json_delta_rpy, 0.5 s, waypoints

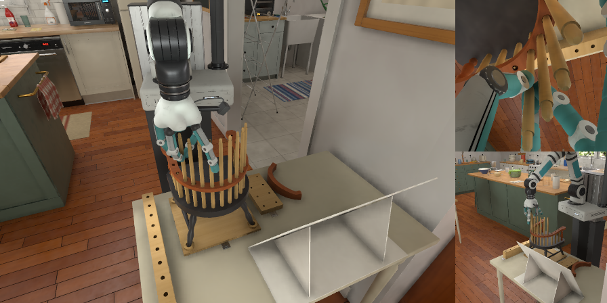R 506 32 318, -2 -1 -100, 51 -86 0, 3, tips 0 -9 146, 89 -29 145, 5 7 146, -7 9 146, -100 -32 140. Base. Camera 996 66 662, -81 12 -58, 15 99 0

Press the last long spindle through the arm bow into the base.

{"arm": {"position": {"x": 0.0, "y": 0.0, "z": -16.0}, "rotation": {"roll": 0.2, "pitch": -0.8, "yaw": 0.0}, "grip": 0.05, "thumb": {"thumb_x": -1.0, "thumb_y": 23.8, "thumb_z": -17.8}, "index": {"index_x": -0.1, "index_y": 0.1, "index_z": 0.1}, "middle": {"middle_x": -11.7, "middle_y": -16.8, "middle_z": -14.2}, "ring": {"ring_x": 13.8, "ring_y": -20.1, "ring_z": -17.1}, "little": {"little_x": 0.1, "little_y": 0.1, "little_z": 0.4}}}
